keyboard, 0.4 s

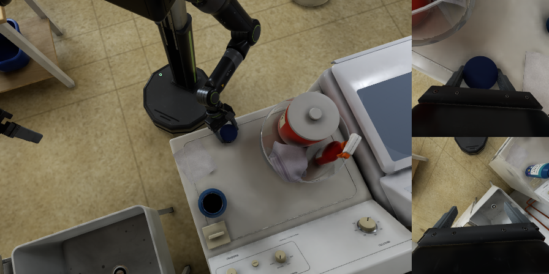R -408 506 153, 0 100 0, 90 0 -44, 110. L 77 1029 270, 40 80 -45, -75 0 -66, 71. Camera 1049, -2 97 24, 100 2 0

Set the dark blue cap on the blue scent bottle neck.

R> q16 L> r21 x10
